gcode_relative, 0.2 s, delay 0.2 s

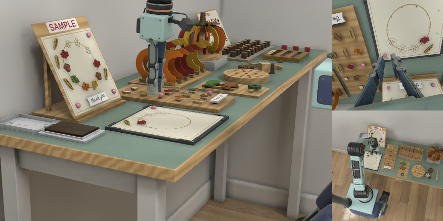R 512 32 73, 7 -4 -100, -12 99 -5, 21. Base. Camera -104 1221 401, 42 -86 -28, -90 -45 2

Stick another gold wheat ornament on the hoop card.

G91 G1 X7.4 Y-42.3 Z-0.2 A0.8 B0.8 C-1.3 S20.8
